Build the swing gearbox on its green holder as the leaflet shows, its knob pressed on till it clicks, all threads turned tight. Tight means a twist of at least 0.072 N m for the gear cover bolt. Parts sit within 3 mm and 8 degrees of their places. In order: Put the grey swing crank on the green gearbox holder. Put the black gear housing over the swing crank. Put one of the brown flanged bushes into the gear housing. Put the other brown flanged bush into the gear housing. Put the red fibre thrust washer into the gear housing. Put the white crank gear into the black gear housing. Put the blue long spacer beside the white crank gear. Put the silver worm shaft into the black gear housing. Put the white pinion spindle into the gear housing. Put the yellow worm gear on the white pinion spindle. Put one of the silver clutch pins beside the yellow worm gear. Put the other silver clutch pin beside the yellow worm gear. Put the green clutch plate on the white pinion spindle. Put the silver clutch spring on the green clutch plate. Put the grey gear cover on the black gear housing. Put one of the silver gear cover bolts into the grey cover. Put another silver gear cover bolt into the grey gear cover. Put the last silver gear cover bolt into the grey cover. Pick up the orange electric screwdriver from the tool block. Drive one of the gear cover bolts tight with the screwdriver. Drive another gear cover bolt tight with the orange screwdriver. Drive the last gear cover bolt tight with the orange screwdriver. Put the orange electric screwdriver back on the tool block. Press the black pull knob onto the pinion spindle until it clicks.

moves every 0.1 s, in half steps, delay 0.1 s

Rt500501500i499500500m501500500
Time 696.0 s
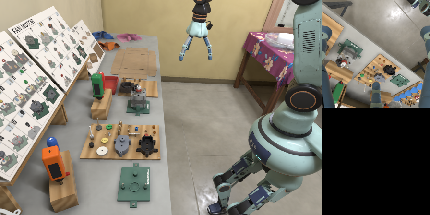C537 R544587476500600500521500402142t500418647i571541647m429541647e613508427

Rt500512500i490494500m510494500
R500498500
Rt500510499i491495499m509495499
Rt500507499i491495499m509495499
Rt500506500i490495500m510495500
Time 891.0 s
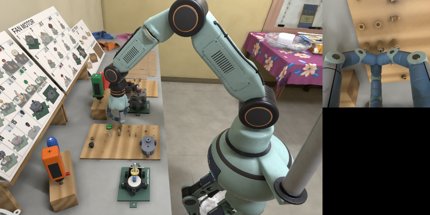C537 R465654427500600500437499423000t500493633i506504632m493504633e523530405

R534512520501536497500
R529522518502534499500
R520530512500524500500
R510532506500514500500
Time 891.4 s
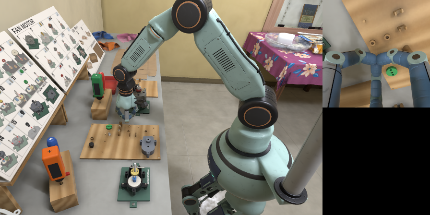C537 R471657432500600500419500442000t500493633i506504632m493504633e523530408

R504522503
R501506502500502500500
hold
hold
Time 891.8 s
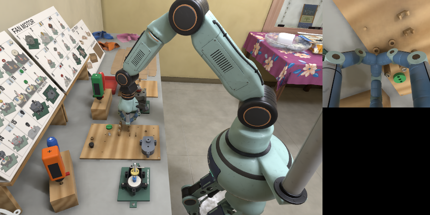C537 R472661432500600499416500445000t500493633i506504632m493504633e522532409

R499508498
R499516498
R500514500
R500510500
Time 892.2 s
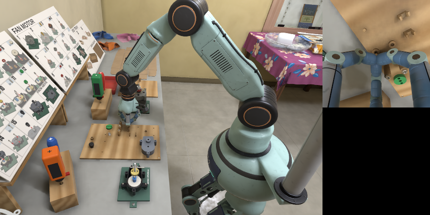C537 R472663432500600499416500445000t500493633i506504632m493504633e521533409

R500508500
R500508500
hold
hold
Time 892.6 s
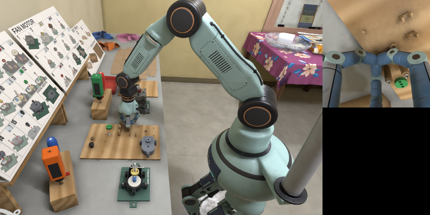C537 R472664432500600499416500445000t500493633i506504632m493504633e520534409

R500500500
hold
Rt500503498i496498497m505497497
Rt500501499i499499499m502499499
Rt500499500i501501500m499501500
Rt500493500i505503500m494503500
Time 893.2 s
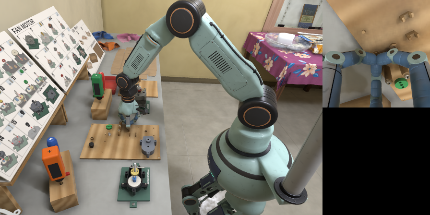C537 R472665432500600499416500445000t500492633i507504632m493504633e520534409

Rt500494500i505503500m495503499
Ri504502500
hold
hold
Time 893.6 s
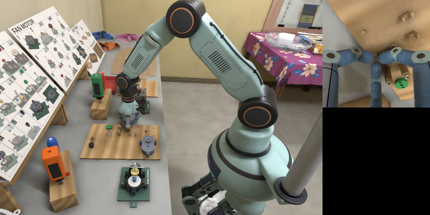C537 R472665432500600499416500445011t500486633i511507632m488507632e520534409

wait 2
R500498500
R500486500
R500474500
R500472500
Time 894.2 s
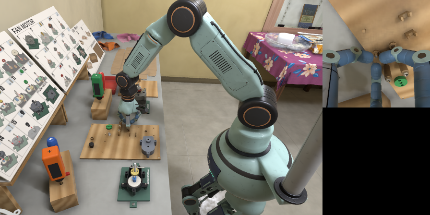C537 R472662432500600499416500445012t500486633i512507632m488507632e521533409

R500476500
R500486500
hold
hold
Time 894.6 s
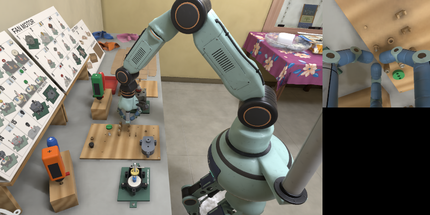C537 R472658432500600499416500445012t500486633i512507632m488507632e523530408

R498490501
R498480501
R500480500
R500484500
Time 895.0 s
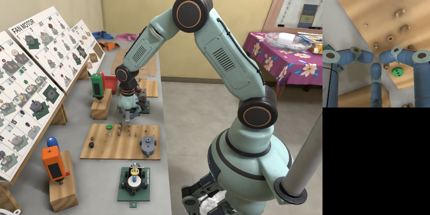C537 R472655432500600500416500445012t500486633i512507632m488507632e525529408

hold
R500498500
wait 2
Rt500506504i495497501m506497501
Rt500507504
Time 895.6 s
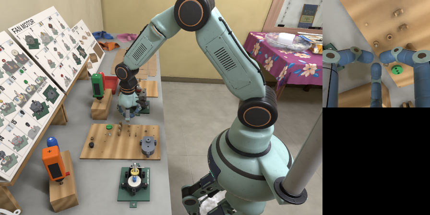C537 R472654432500600499416500445011t500486633i512507633m488507632e525528407

Ri495497501m506497501
Rt500502502i495497501m506497501
Rm505497500
Rt500500501i497498502m504497501
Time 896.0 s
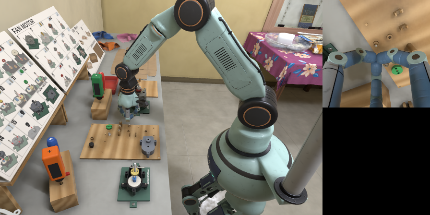C537 R472654432500600499416500445000t500492638i507504635m494504635e525528407

Rt500501501i499500503m502499502
Rm502499502
Rt500501500i501501503m501500503
Ri501501503m500501503
Ri502501503m499501503
Rt500500501i502502503m497501503
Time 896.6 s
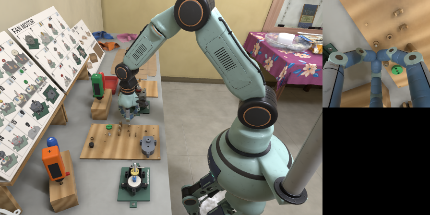C537 R472654432500600499416500445002t500491640i509505642m493504642e525528407

Rt500499502i503502503m497501503
R498502501500506500500t500497503i503502503m497502503
R499506503500514500500t500496504i503502503m497502503
R499510503500516500500t500496504
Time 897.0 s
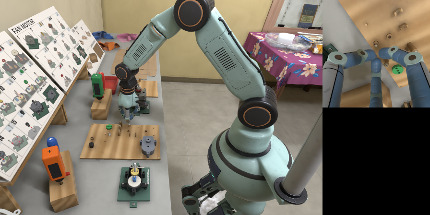C537 R472654432500600499414500448008t500489643i512507645m490506645e525528407

R500514500501516502500t500496503
R500514500501516502500
R500514500500512500500
R500508500500506500500
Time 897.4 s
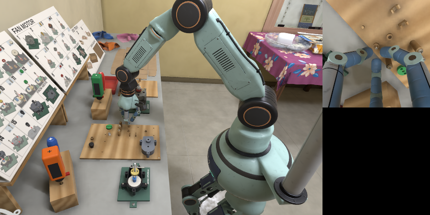C537 R472658432500600500408500460013t500485646i514508646m489507646e524530408

hold
hold
R500512500
R500524500
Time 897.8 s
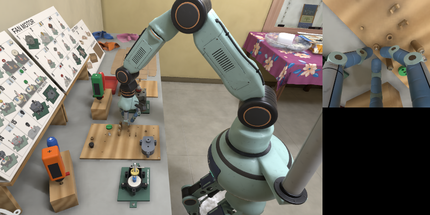C537 R472658432499600500408499460013t500485646i514508646m489507646e523530408

R499524498
R499516498
R500508500
hold
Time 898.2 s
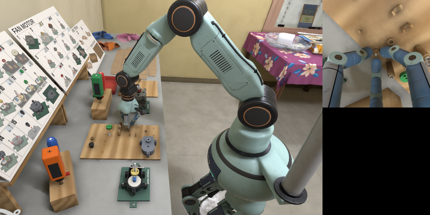C537 R472663432500600500408500460014t500485646i514508646m489507646e521533409

hold
hold
Rt500505500i495497500m506496499
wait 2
Rt500502500
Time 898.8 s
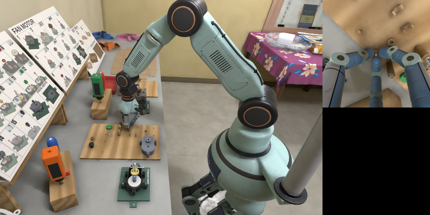C537 R472663432500600500408499460006t500488646i511506647m492504646e521533409

hold
Rt500502501i498499500m502499500
Rt500503500m503499499
Ri497498499m504499499
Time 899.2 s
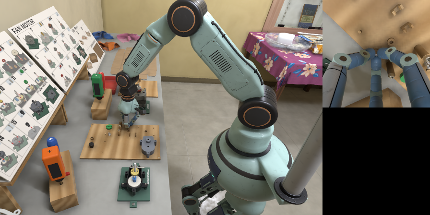C537 R472663432500600500408499460003t500490647i509505647m494503646e521533409

Rt500503499i496498499m505498498
Rt500502498i496497497m504498497
Ri495497497m504498497
Rt500502496i496497496m504498496
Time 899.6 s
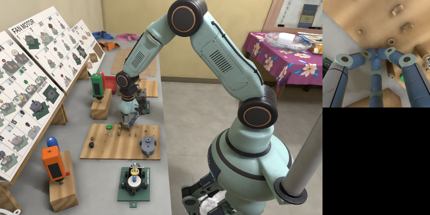C537 R472663432500600500408499460001t500490647i509505647m495503646e521533409

hold
hold
R500498500
R500496500
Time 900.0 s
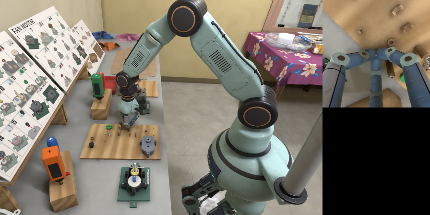C537 R472663432500600500408499460001t500490645i509504646m495503644e521533409

R500496500
hold
hold
R500498500
R500494500
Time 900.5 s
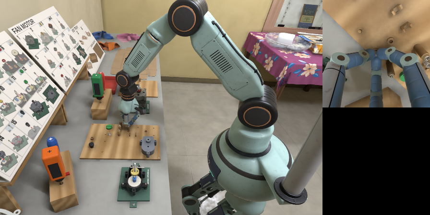C537 R472662432500600500408499460001t500490645i509504646m495503644e522532409

R500490500
R500488500
R500488500
R500488500
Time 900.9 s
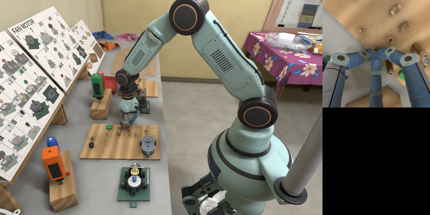C537 R472660432500600500408499460001t500490645i509504646m495503644e522531409

hold
R500498500
hold
hold
R500486500500498500500
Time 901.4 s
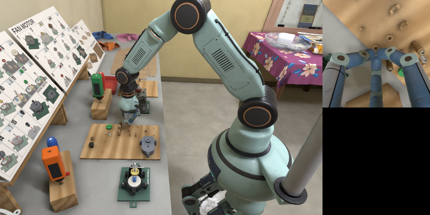C537 R472659432500600500408499460001t500490645i509504646m495503644e523531408

R500468500500494500500
R500446500500488500500
R499428498500484500500
R503424485500482500500
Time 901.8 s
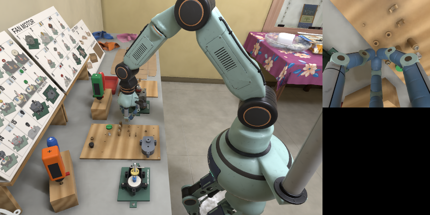C537 R472652432499600500410499456001t500490645i509504646m495503644e527527407

R506434465499482498500
R506456442501480497500
R509482426502480499500
R513496417500482500500
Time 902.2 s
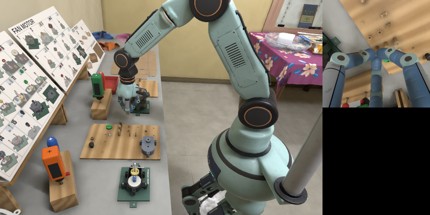C537 R473637423500600501419500442001t500490645i509504646m495503644e535518399

R514500414497482499500
R514500414499480498500
R513500417499480498500
R512500415498482501500
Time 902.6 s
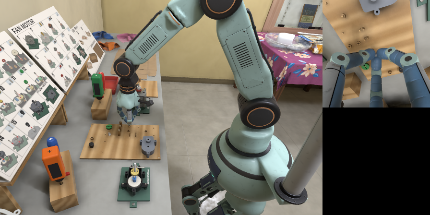C537 R477637404500600501428501430001t500490645i509504646m495503644e539515391

R513500417498482501500
R513500417499482498500
R513500417499482498500
R512500415497480499500
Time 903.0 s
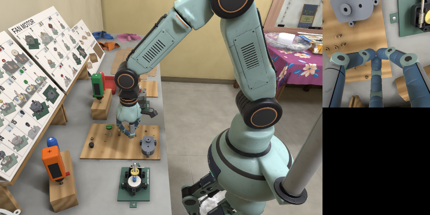C537 R479637388500600501437501422001t500490645i509504646m495503644e540514386

R513500417498480501500
R513500417500482500500
R512500422499484498500
R508504441497490499500
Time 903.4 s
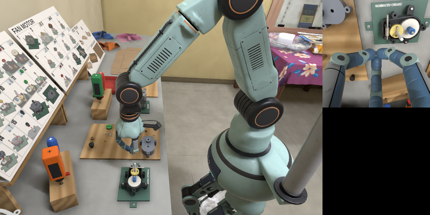C537 R482637369500600501449501414001t500490645i509504646m495503644e542513380

R505508460
R504506482
hold
hold
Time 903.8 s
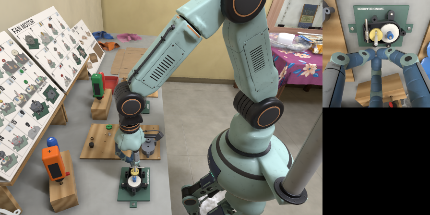C537 R484638359500600500453500412001t500490645i509504646m495503644e541514377

hold
R499516503493500492500
R500534504488500486500
R497544504492500491500
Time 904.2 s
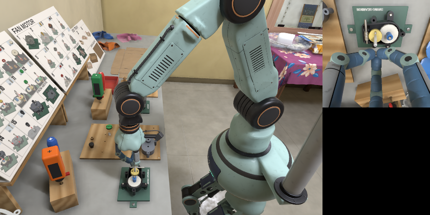C537 R484641360504600497453499412001t500490645i509504646m495503644e537517377

R499542503
R503532501
R502520499
R500512500
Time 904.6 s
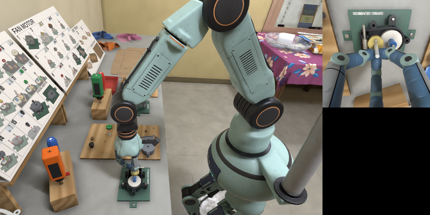C537 R484648360507600495453499412001t500490645i509504646m495503644e533520376

hold
hold
hold
hold
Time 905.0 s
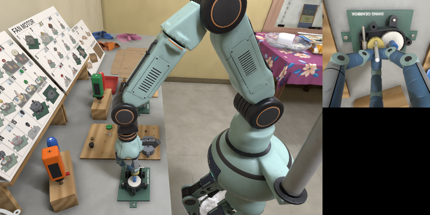C537 R484650360507600495453499412001t500490645i509504646m495503644e532520376

R499500498
R499502498
R500504500
R500504500
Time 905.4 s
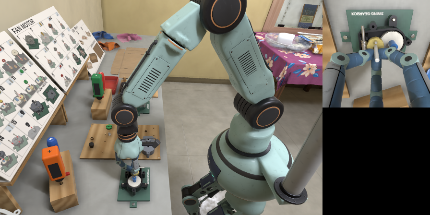C537 R484650360507600495453499412001t500490645i509504646m495503644e532520376

R500504500
hold
hold
hold
Rt500497500i506503500m494504501
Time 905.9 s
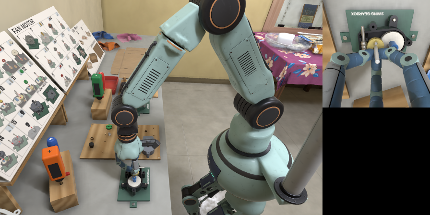C537 R484651360507600495453499412001t500490645i509504646m495503644e532521376

Rt500495500m494503500
Rt500494500i506503500m494503500
Rt500498501i504503501m495503502
Ri500501501m497502502
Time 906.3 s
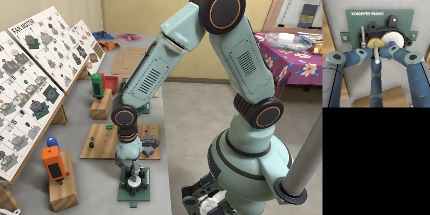C537 R484651360507600495453499412013t500484645i514507645m490506644e532521376

Rt500501501m499501502
Rt500500501m500500501
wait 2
R500488500
R500476500
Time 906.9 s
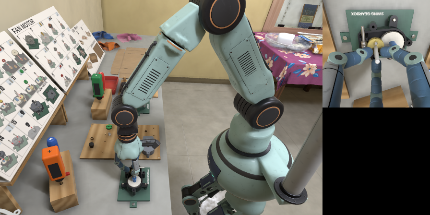C537 R484651360507600495453499412014t500485646i514508646m488507646e532521376

R500474500
R500478500
hold
hold
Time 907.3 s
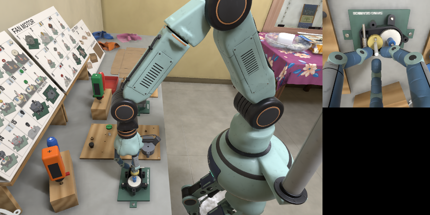C537 R484646360507600495453499412014t500485646i514508646m488507646e535518377

hold
R498476501t500496495i509505489m489506489
R496450505t500491488
R489438525
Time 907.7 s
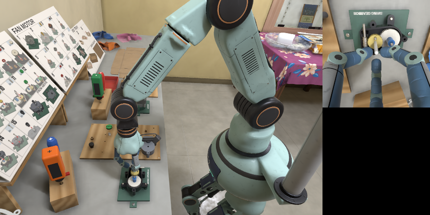C537 R483642360507600495453499412020t500483643i516509641m485509641e538516378

R476440550501498502500t500494493i503502495m496502495
R463462573t500498497
R456488589503498501500t500501498
R452500594503496501500t500499500i500500499m500500499
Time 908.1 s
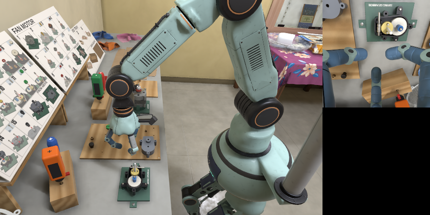C537 R477631373506600495454498411032t500476634i521512633m479512633e539515383

R450502595t500499499
R453502595502498503500
R453502595
R454502594504496503500
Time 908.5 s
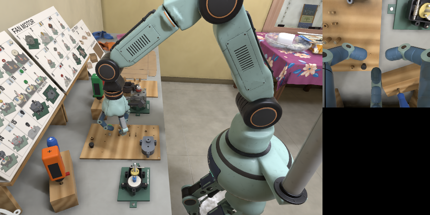C537 R466632394505600496456498410033t500475633i521512633m479512633e532519391

R453502595504496503500
R453500595504498503500
R452504594504498503500
R455520587503498505500
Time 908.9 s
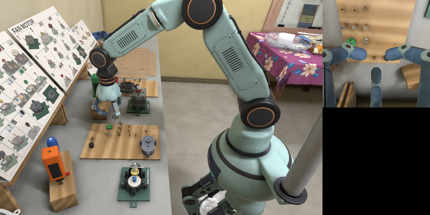C537 R456632415504600498458499409033t500475633i521512633m479512633e525527399

R462540576503498505500
R478568547504496503500
R491594517
R498602501502498503500
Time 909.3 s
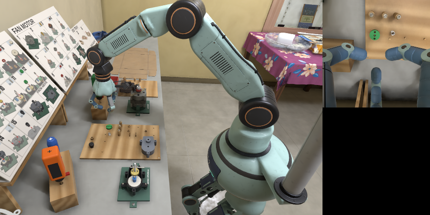C537 R449640428502600499460500408033t500475633i521512633m479512633e519534405

R501592497
R503570498
R502548499
R500524500501500502500
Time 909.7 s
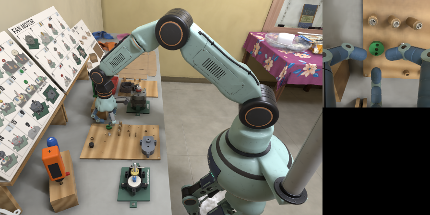C537 R449660428501600499461500408033t500475633i521512633m479512633e512543407

hold
hold
hold
R501512497
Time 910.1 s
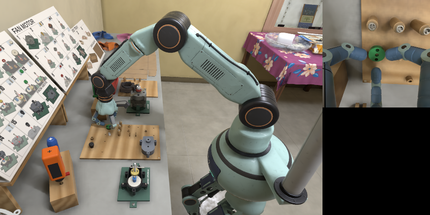C537 R449663428500600500461500408033t500475633i521512633m479512633e511545407

R501522497
R501522497
R500514500
R500508500
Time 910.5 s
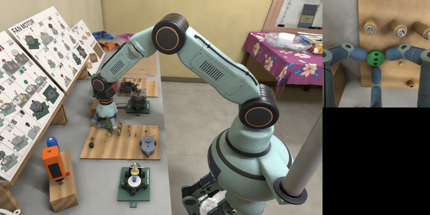C537 R449666428500600500461500408033t500475633i521512633m479512633e510547407

hold
hold
Rt500505500i496498500m504498500
hold
Ri496498500m504498500
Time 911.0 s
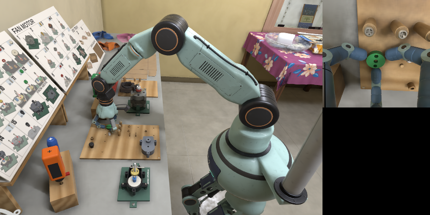C537 R449667428500600500461500408031t500476633i520512633m479512632e510547407

Rt500498500i499500500m504498500
Rt500500499i498498499m502499499
Rt500503498i495497497m504497497
R500498500
R500488500t500504498i495497497
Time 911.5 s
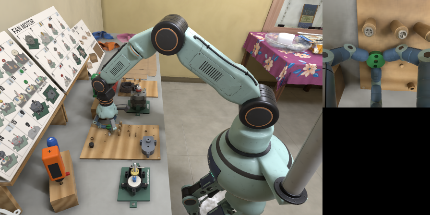C537 R449667428500600500461500408025t500478632i518510632m483510632e510547407

R500468500m504498498
R500442500
R500418500
R500404500
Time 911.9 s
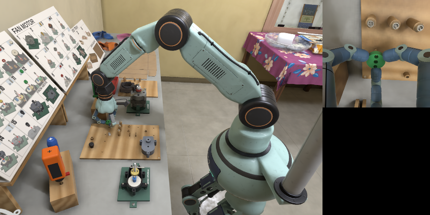C537 R449658428500600500461500408025t500479632i517510632m483510632e512543407

R504404491
R514412472
R528434448
R542466424
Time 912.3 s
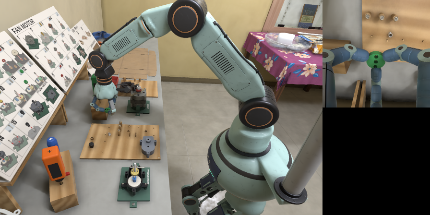C537 R451638424500600500461500408025t500479632i517510632m483510632e521532403

R549492411
R548498406
R549500408
R549500408
